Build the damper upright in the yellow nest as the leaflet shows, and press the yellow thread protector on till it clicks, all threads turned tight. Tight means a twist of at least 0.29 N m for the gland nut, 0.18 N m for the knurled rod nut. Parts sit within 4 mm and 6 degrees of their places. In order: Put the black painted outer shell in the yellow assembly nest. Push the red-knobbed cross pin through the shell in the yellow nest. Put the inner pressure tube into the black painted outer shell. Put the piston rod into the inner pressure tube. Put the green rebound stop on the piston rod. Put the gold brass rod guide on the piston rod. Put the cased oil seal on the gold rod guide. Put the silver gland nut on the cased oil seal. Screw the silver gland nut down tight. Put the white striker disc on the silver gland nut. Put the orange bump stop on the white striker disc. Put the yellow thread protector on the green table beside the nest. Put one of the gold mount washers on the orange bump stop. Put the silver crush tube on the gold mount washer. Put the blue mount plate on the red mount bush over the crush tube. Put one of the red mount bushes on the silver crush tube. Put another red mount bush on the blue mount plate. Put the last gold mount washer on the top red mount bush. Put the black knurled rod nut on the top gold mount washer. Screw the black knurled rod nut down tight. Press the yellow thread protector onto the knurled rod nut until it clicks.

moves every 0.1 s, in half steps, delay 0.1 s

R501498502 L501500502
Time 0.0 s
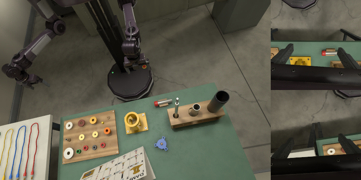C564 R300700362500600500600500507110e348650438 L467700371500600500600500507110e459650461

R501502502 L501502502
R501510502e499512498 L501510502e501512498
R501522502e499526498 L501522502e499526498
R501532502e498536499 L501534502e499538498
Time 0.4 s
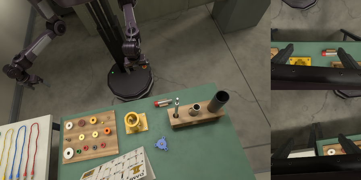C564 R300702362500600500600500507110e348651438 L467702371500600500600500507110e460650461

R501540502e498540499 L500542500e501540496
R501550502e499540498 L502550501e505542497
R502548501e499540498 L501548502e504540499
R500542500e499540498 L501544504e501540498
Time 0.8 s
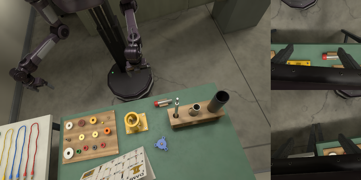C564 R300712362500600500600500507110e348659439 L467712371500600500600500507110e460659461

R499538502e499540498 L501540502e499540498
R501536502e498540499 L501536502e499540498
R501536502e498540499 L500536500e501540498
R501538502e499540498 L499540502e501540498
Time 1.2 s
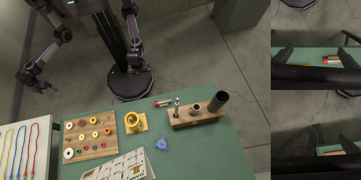C564 R300721362500600500600500507110e348668438 L467721371500600500600500507110e460668461

R501536502e499540498 L501538502e501540498
R502536501e499540498 L501538502e499540498
R501538502e499540498 L501538502e501540498
R499538502e498540499 L502538501e501540498
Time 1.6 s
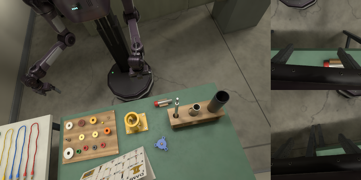C564 R300730362500600500600500507110e348677438 L467730372500600500600500507110e460677461

R499538502e498540499 L502538501e501540496
R502538501e499540498 L499538502e499540498
R502538501e501540498 L499538502e499540498
R501536502e500540500 L501538502e501540498
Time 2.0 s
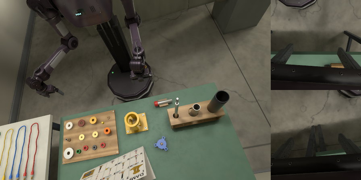C564 R300739362500600500600500507110e348686438 L467738371500600500600500507110e460685461

R501532502e498540499 L501534502e499540498
R501524502e498538499 L501524502e497538497
R499512502e499524498 L502512501e497524497
hold
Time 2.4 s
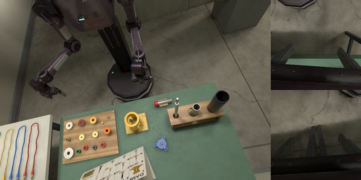C564 R300745362500600500600500507110e348695438 L467745372500600500600500507110e460694461

hold
hold
hold
hold
L501498496498504499500
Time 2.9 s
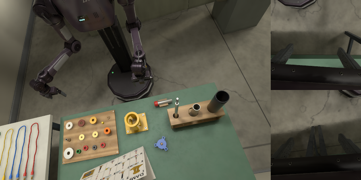C564 R300745362500600500600500507110e348696438 L467745371500600500600500507110e459695461

L504490480492510498500
L505478460485522494500
L506466437479534488500
L504454420471546484500
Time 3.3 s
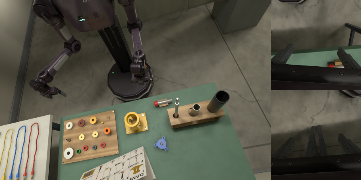C564 R300745362500600500600500507110e348696438 L467742365503600492600496495110e461695459

L502442407466556480500
L494428398463566477500
L486418396463574471500
L476412402462582464500e581480448
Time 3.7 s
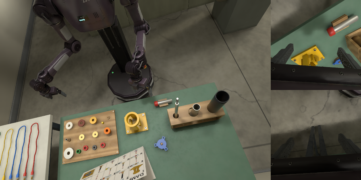C564 R300745362500600500600500507110e348696438 L467728343510593464585474455110e474695450

L469410412462588458500e585472449
L463412427466594453500e590462447
R501498502 L462422445469596448500e593450445
L466438465475594443500e591440451
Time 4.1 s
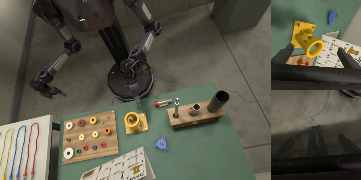C564 R300745362500600500600500507110e348696438 L459709325503577436526437426110e492689439

L477456485482592441500e587432458
L491472502488588440500e583424463
L508490517494582442500e578418474
L525502530501576444500e571416485
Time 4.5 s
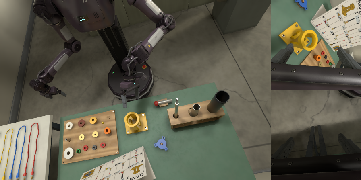C564 R300745362500600500600500507110e348696438 L455701322489570429449435444110e512674429

L543510539507570448500e562416493
L558514546509562453500e553420503
L565516550514552458500e545426509
L568514553514544465500e535434514
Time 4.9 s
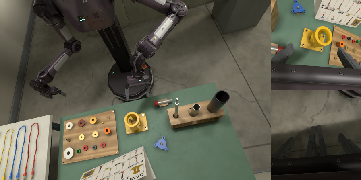C564 R300745362500600500600500507110e348696438 L466704331485579440408466479110e526656428

L567510550515536471500e529442516
L561508549515528477500e519454514
L551504541514522481500e515464513
L538504534512516487500e510472507
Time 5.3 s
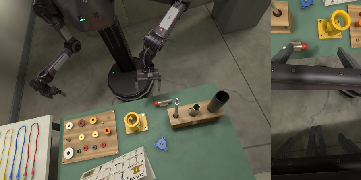C564 R300745362500600500600500507110e348696438 L479706340488586451401486499110e533643432

L527502522507510491500
L513500512503504497500
hold
hold
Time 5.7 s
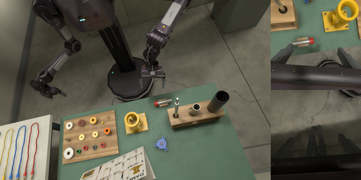C564 R300745362500600500600500507110e348696438 L485706345490590457401492507110e535638435

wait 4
L499496504
hold
L499498502
hold
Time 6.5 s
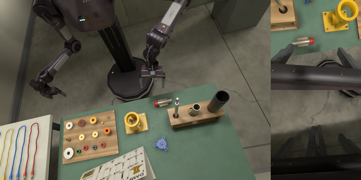C564 R300745362500600500600500507110e348696438 L485706345490590457401492507110e535638435

hold
L499498502500502500500
L502498501502504499500
L506498500502510499500
L511500499504516499500e502488494
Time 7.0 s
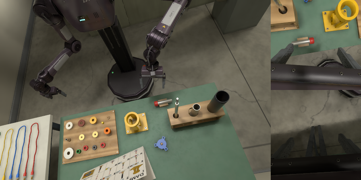C564 R300745362500600500600500507110e348696438 L485706345489590459401493509110e535638434

L520498497504520499500e502480492
L524494496506524500500e502482492
L528490498506528500500e502480492
L533486495504530501500e502476492
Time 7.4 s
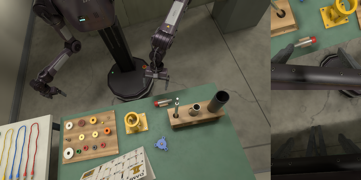C564 R300745362500600500600500507110e348696438 L490706344483592465404492526110e536634434

L538480496503532505500e503476497
L542472498502534507500e502474499
L545464496497534510500e503472497
L547458495493534510500e502474501
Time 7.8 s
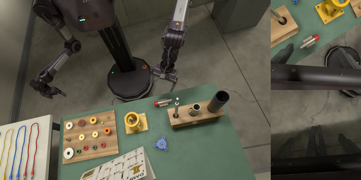C564 R300745362500600500600500507110e348696438 L499701342471592472414488549110e536629433

L549454497488532511500e503474505
L548448499485530515500e502474507
L546442499483526516500e503478505
L544440500479524515500e502484507
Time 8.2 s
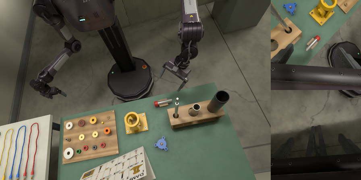C564 R300745362500600500600500507110e348696438 L508692341458586472427486567110e537622435

L541442501478522512500e500482506
L539446503478518512500e501484504
L532448503476514510500e500490508
L528456504479512509500e500490506
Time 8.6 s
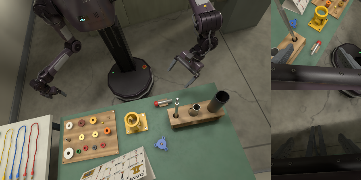C564 R300745362500600500600500507110e348696438 L519678341443575466442492581110e538619438

L522464504483508508500
L514472502488506505500
L508484502493504502500
hold
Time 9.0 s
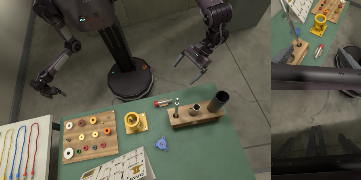C564 R300745362500600500600500507110e348696438 L524671342437568462447499585110e538617439

L497496503
hold
hold
hold
L498498501
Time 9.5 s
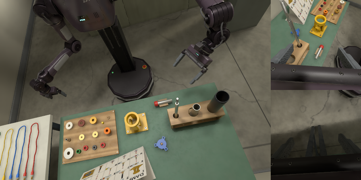C564 R300745362500600500600500507110e348696438 L524671342437567461447499585110e538617439

R498500499
R500494492498496501500
R501480475494486507500
R505464454490474512500
R513450433487462517500
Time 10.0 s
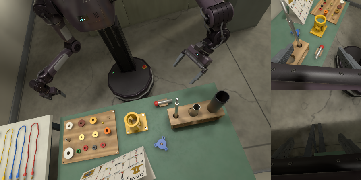C564 R300743359498600498599503511110e348696438 L524671342437567461447499585110e538617439

R524436417485452523500
R537422407482444526500
R555414403481434530500
R575410405480426534500
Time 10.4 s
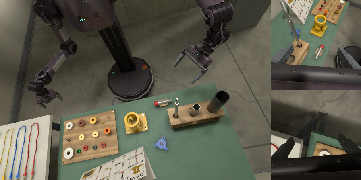C564 R308727339482597481584525549110e342695435 L524671341437567462447499585110e538617439

R595410415481420538500
R614416429482414541500
R631428448484412541500
R641442472488410540500
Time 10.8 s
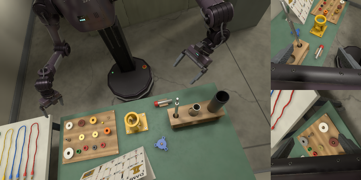C564 R327710322474587458538549579110e331692430 L524671341437567462447499585110e538617439

R645462496492410541500
R642480520493412540500
R631500544497416539500
R614514560500422535500
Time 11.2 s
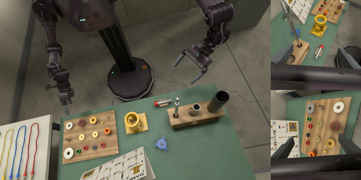C564 R362702321486576436457553573110e321687425 L524671341437567462447499585110e538617439

R595526569503428532500e469478485
R575532573506436529500e475480485
R554534572506448523500e480484490
R540530563505458518500e485488496
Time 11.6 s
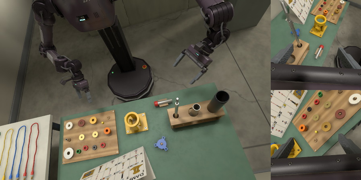C564 R382708336500576435416535541110e312681422 L524671342437567461447499585110e538617439

R525524551506468514500e492494500
R515516535504478509500e498494501
R505510518503490505500
hold
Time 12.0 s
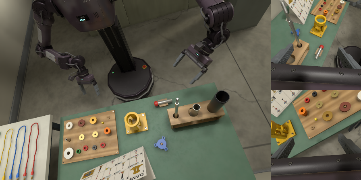C564 R387712346506578438406525523110e309679422 L524671342437567461447499585110e538617439

R498500501501500498500
hold
hold
R499498502
R508498502500498500500
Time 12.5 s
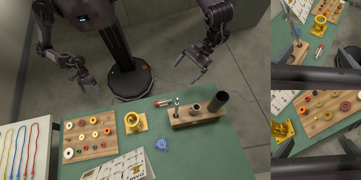C564 R387713346507579439406525522110e309679422 L524671341437567462447499585110e538617439

R523498500501492498500
R542496499499486496500e512498472
R558492500500480494500e515494461
R574490502500472494500e525498457
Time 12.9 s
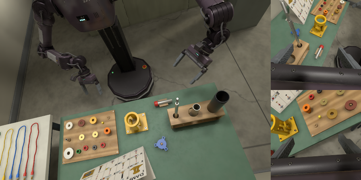C564 R392712346511579439405527517110e311679419 L524671342437567461447499585110e538617439

R590488507498466493500e532498455
R602484513498462493500e536494448
R611480519497456495500e542488439
R615480529495450496500e544480434
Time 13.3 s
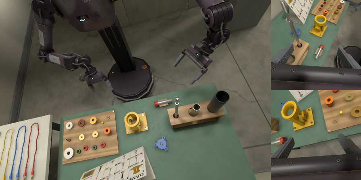C564 R412710347529577444405531493110e317678409 L524671341437567461447499585110e538617439

R614482537494446500500e547472430
R610484544493444502500e552464427
R602488552492442506500e554454426
R588496556490440512500e556446429
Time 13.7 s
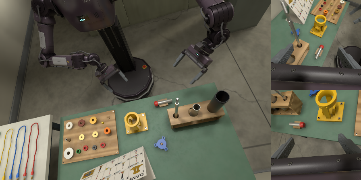C564 R438706354549575456415530456110e327672394 L524671341437567461447499585110e538617440

R570504553491440516500e559436434
R551512548490444520500e557428437
R530518540489446524500e555424445
R513524529488450528500e555422453
